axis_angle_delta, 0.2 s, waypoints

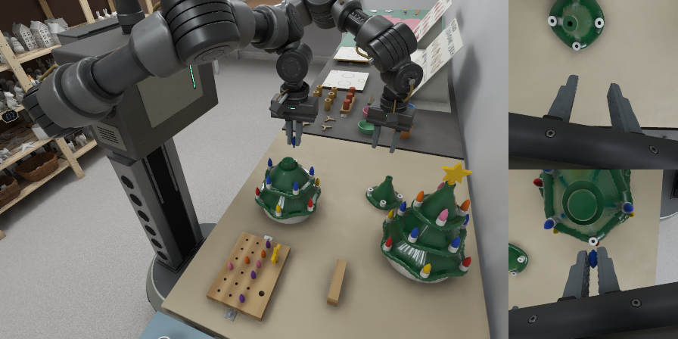R 449 88 1018, 0 -1 -100, -99 -16 0, 11. L 657 244 961, 1 0 -100, -100 9 -1, 38. Base. Camera 723 -514 1460, -44 64 -63, 86 51 -8

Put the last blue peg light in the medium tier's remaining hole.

right position: 0.0 0.7 -3.0; rotation: 0.06 0.20 -0.98 0.7; gripper: 0.9
left position: 0.0 -0.1 0.0; rotation: -0.18 0.81 0.56 0.1
base: 0.0 0.0 0.0
